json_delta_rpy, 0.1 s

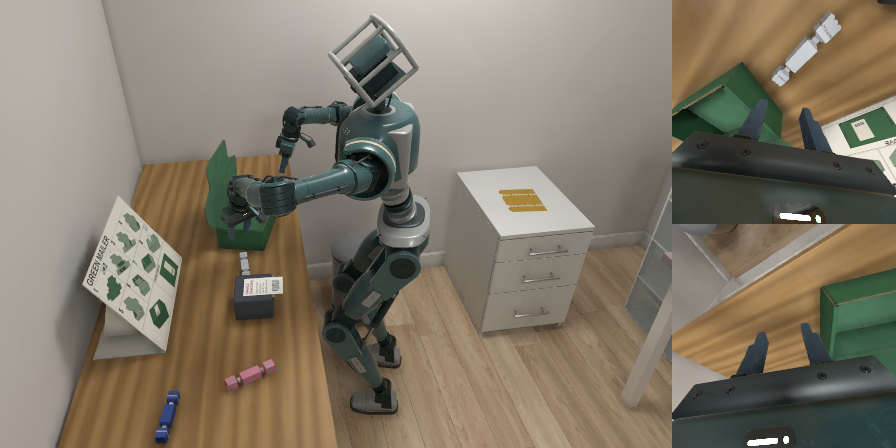R 397 -194 150, 25 2 -97, -5 100 1, 47. L 448 216 123, 21 -17 -96, 63 77 1, 46. Base. Camera -89 1559 1119, 13 -81 -56, -99 -16 -1

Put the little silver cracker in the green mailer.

{"left": {"position": {"x": -5.7, "y": 11.9, "z": -4.5}, "rotation": {"roll": 0.5, "pitch": 0.4, "yaw": -6.4}}}
